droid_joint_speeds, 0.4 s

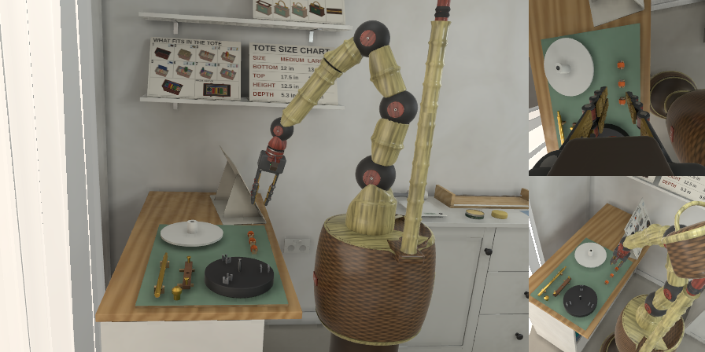R joints 29 -12 29 127 -4 21 63, 384 -205 199, 21 -15 -97, -98 -2 -21, 37. Torso joints 226. Camera 538 1411 714, -10 -96 -26, -99 9 5

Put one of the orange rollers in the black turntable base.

[0.00, 0.00, 0.01, 0.00, 0.00, -0.01, 0.00, 0.72, -0.094]
